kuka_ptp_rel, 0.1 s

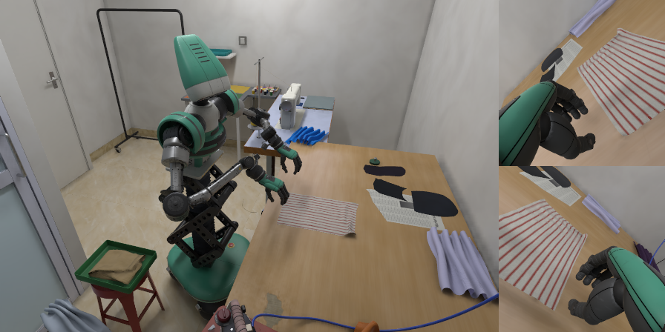R joints 27 51 -38 134 21 -78 51, 447 -146 925, 15 2 -99, 98 11 15, 31, tips 15 24 124, 21 70 125, 4 70 125, -13 71 122, -28 73 109. L joints 46 52 -59 132 22 -79 64, 446 111 921, 14 -2 -99, -98 10 -14, 31, tips 15 -24 124, 21 -70 126, 4 -70 126, -13 -71 121, -28 -73 109. Torso joints 274. Base. Camera 703 -1200 1731, -30 81 -51, 94 34 -1

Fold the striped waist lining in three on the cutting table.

R: PTP_REL {A1 0.19, A2 -0.22, A3 -0.08, A4 -0.46, A5 0.12, A6 0.10, A7 -0.21}
R: GRIP(31.1)
L: PTP_REL {A1 0.09, A2 -0.18, A3 -0.01, A4 -0.45, A5 0.15, A6 0.18, A7 -0.18}
L: GRIP(31.2)
SET_base({forward 3.0, left -0.1, turn_left -0.01})
